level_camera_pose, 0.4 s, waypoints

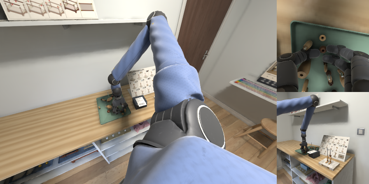R -171 714 560, 0 100 0, -86 0 -51, 10, tips 0 -19 158, 15 18 160, -15 9 159. Base. Head -56 40. Camera 726, 0 65 76, 100 0 0
R457679390500600500414500449010t500500500i500500500m500500500 B500500500 E500500

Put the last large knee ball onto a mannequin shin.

R457676390499600500414500448000t500503499i500496499m500499500 E501500
